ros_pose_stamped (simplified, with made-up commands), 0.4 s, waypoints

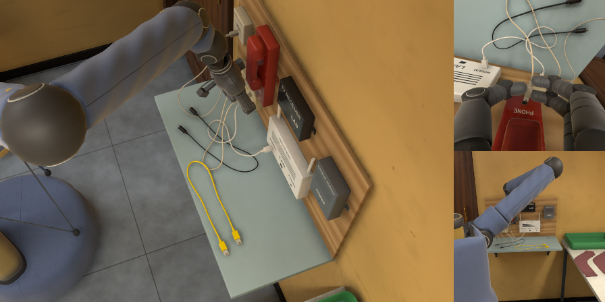R 566 -670 163, 31 -11 -95, 32 95 -1, 6, tips 0 -15 159, 15 13 159, -15 13 161. Base. Camera -102 -1177 1238, 41 34 -85, 64 -77 0
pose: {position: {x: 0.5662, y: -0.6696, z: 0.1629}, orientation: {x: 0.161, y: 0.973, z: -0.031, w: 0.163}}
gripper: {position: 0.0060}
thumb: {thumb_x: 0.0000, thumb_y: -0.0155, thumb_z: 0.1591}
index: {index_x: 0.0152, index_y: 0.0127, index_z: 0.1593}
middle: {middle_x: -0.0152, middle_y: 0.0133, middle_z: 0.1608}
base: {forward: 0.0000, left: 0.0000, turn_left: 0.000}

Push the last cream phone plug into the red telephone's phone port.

pose: {position: {x: 0.5697, y: -0.6720, z: 0.1628}, orientation: {x: 0.161, y: 0.973, z: -0.031, w: 0.161}}
gripper: {position: 0.0000}
thumb: {thumb_x: 0.0000, thumb_y: -0.0114, thumb_z: 0.1569}
index: {index_x: 0.0152, index_y: 0.0105, index_z: 0.1586}
middle: {middle_x: -0.0152, middle_y: 0.0083, middle_z: 0.1586}
